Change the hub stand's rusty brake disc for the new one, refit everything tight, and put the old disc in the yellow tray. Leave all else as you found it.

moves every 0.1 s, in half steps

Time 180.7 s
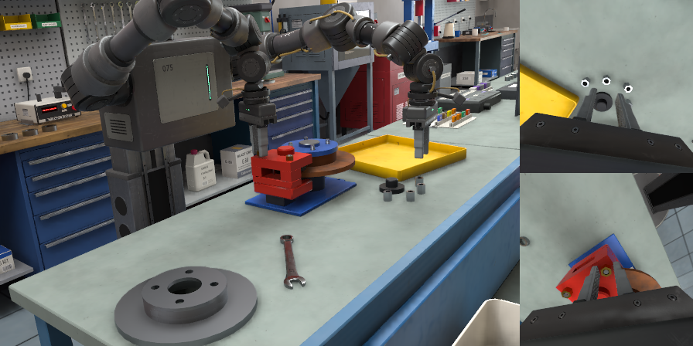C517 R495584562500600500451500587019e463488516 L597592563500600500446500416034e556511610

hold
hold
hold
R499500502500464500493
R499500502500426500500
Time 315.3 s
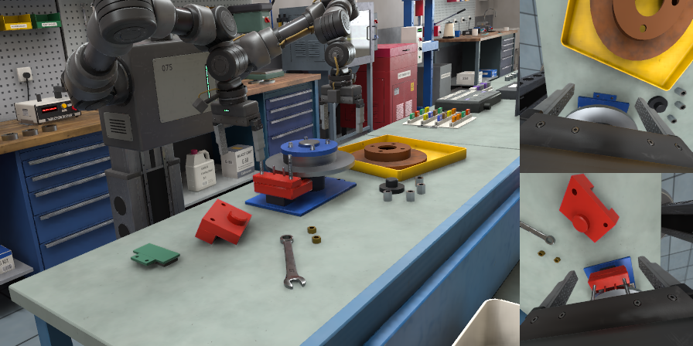C517 R483579537506600506426500568109e438494489 L555584618500600500572500431110e565497676

R427528425496498502500
R428530426496498505500e421512461
R427530425e415502469
R427530425498498503500e412512469
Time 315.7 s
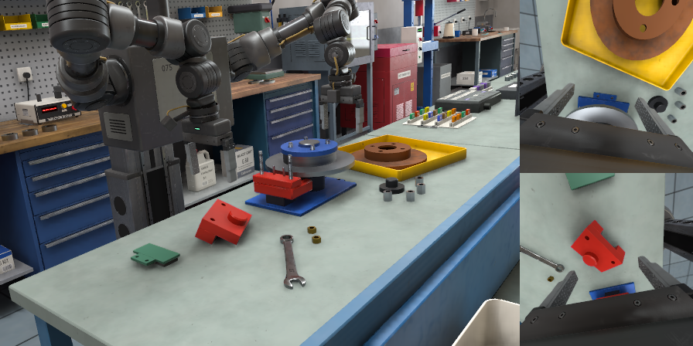C517 R467585520504600504425500567109e420497479 L555584618500600500572500431110e565497676

R424530425498498503500 L499500502
R425530424498500503500
R427530425496500502500
R431532429495498503500
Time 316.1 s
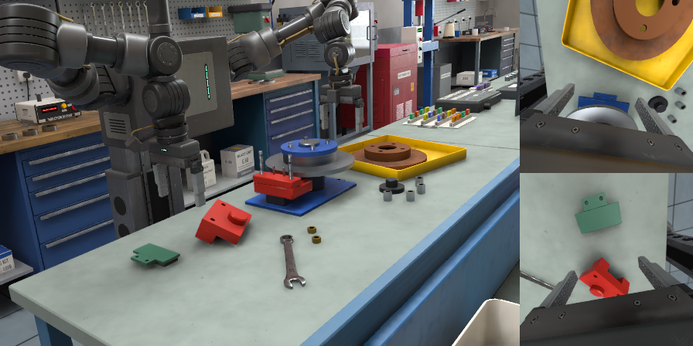C517 R451592504503600503425500566109e399504473 L555584618500600500572500431110e565497676

R436534435e423532491
R448548447498500503500
R460558461498500503500
R477554477
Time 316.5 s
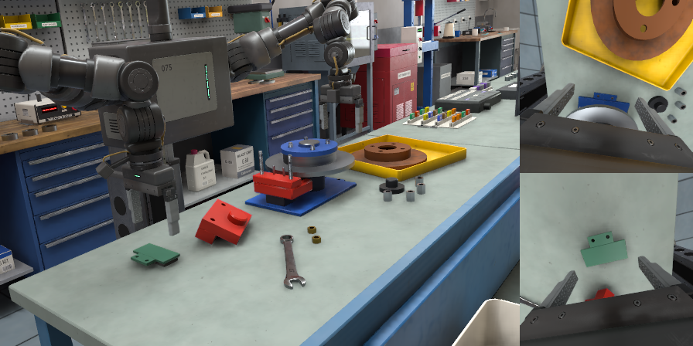C517 R440602492501600501424500565109e386513471 L555584618500600500572500431110e565497676

R492542491
R498526499
R500512500
R500506500
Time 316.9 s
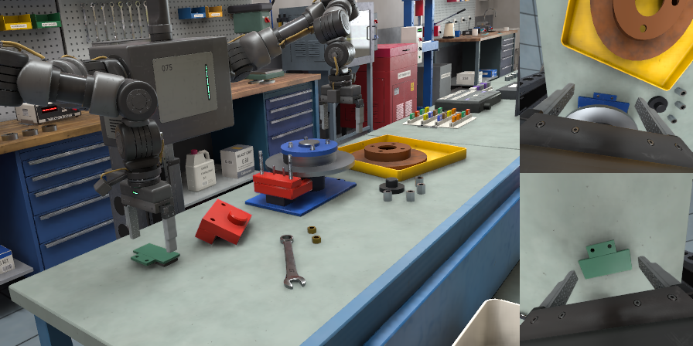C517 R438608490500600501424500565109e386517470 L555584618500600500572500431110e565497676

hold
hold
R502500501
hold
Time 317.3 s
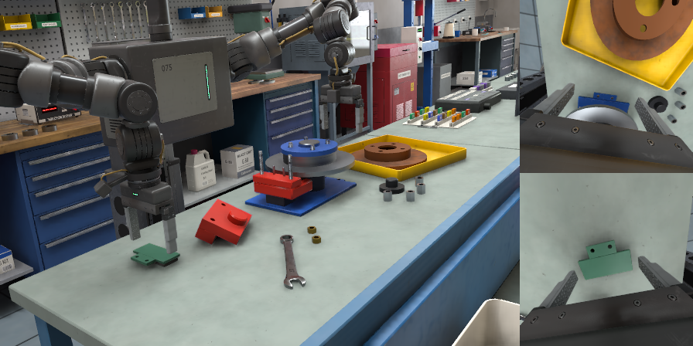C517 R439609490500600500424500565109e386517470 L555584618500600500572500431110e565497676

hold
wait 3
R500502500
hold
hold
